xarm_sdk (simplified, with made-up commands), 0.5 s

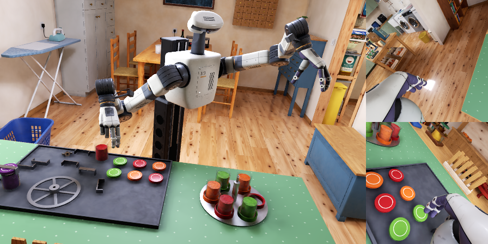R 86 -553 123, 1 0 -100, 89 -46 1, 68, tips 15 6 125, 24 88 126, 6 89 126, -10 40 66, -21 39 59. L 629 -19 415, 0 0 -100, -100 0 0, 96, tips 15 12 123, 21 -106 124, 4 -106 125, -13 -107 122, -28 -104 102. Base. Camera 920 -1146 684, -57 71 -42, 75 65 9
right.set_servo_cartesian([86.0, -552.7, 122.9, 179.7, 0.0, 62.7])
right.set_gripper_position(600)
right.move_thumb(14.5, 5.8, 124.5)
right.move_index(23.9, 88.3, 125.7)
right.move_middle(6.1, 88.7, 125.8)
right.move_ring(-9.7, 39.9, 65.9)
right.move_little(-21.0, 39.5, 59.1)
left.set_servo_cartesian([629.2, -18.8, 414.6, 180.0, -0.1, -89.9])
left.set_gripper_position(850)
left.move_thumb(15.1, 12.0, 123.1)
left.move_index(21.1, -105.7, 124.2)
left.move_middle(4.0, -106.2, 125.3)
left.move_ring(-12.5, -106.9, 121.5)
left.move_little(-28.1, -104.4, 102.2)
base.move(0.0, 0.0, 0.0)

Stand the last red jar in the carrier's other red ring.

right.set_servo_cartesian([21.2, -569.4, 118.0, 179.6, 0.0, 65.8])
right.set_gripper_position(603)
right.move_thumb(14.6, 6.2, 124.5)
right.move_index(23.8, 88.8, 125.7)
right.move_middle(6.0, 88.9, 125.8)
right.move_ring(-9.8, 39.8, 65.8)
right.move_little(-21.6, 39.5, 58.5)
left.set_servo_cartesian([629.3, -19.0, 414.5, 180.0, 0.0, -89.9])
base.move(0.1, 0.0, 0.0)
